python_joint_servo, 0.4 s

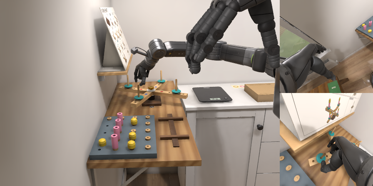R joints 96 59 -85 84 -127 83 -85, 596 -455 160, 24 11 -97, 42 -91 0, 37, tips 15 11 113, 15 83 114, 6 44 74, -10 40 66, -22 39 59. L joints 10 127 32 103 120 -80 30, 366 329 443, 0 0 -100, -100 0 0, 96, tips 15 12 123, 21 -106 124, 4 -106 125, -13 -107 122, -28 -104 102. Torso joints 265. Base. Camera 472 685 526, 10 -93 -34, -100 -8 -5
right.servo_j([1.671, 1.038, -1.491, 1.469, -2.212, 1.450, -1.477])
right.gripper.move(0.037)
right.move_thumb(0.015, 0.011, 0.113)
right.move_index(0.015, 0.083, 0.114)
right.move_middle(0.006, 0.044, 0.074)
right.move_ring(-0.010, 0.040, 0.066)
right.move_little(-0.022, 0.039, 0.059)
left.servo_j([0.183, 2.222, 0.560, 1.791, 2.100, -1.398, 0.519])
left.gripper.move(0.096)
left.move_thumb(0.015, 0.012, 0.123)
left.move_index(0.021, -0.106, 0.124)
left.move_middle(0.004, -0.106, 0.125)
left.move_ring(-0.013, -0.107, 0.122)
left.move_little(-0.028, -0.104, 0.102)
torso.move(0.265)
base.move(0.000, 0.000, 0.000)

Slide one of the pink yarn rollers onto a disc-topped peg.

right.servo_j([1.671, 1.038, -1.492, 1.469, -2.213, 1.449, -1.476])
right.gripper.move(0.066)
right.move_thumb(0.016, -0.005, 0.123)
right.move_index(0.020, 0.101, 0.125)
right.move_middle(0.005, 0.072, 0.119)
right.move_little(-0.021, 0.040, 0.059)
